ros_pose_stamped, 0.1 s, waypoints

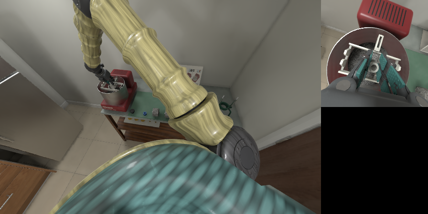R 932 -186 260, 29 -32 -90, -73 -68 0, 21. Base. Head -39 52. Camera 107 -48 841, 47 -39 -79, -64 -77 0
pose: {position: {x: 0.9324, y: -0.1864, z: 0.2601}, orientation: {x: 0.894, y: -0.390, z: 0.203, w: 0.089}}
gripper: {position: 0.0212}
base: {forward: 0.0000, left: 0.0000, turn_left: 0.000}
head: {pan: -0.689, tilt: 0.910}

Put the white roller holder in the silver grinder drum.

pose: {position: {x: 0.9322, y: -0.1853, z: 0.2415}, orientation: {x: 0.894, y: -0.389, z: 0.204, w: 0.089}}
gripper: {position: 0.0014}
base: {forward: 0.0000, left: 0.0000, turn_left: 0.001}
head: {pan: -0.680, tilt: 0.907}
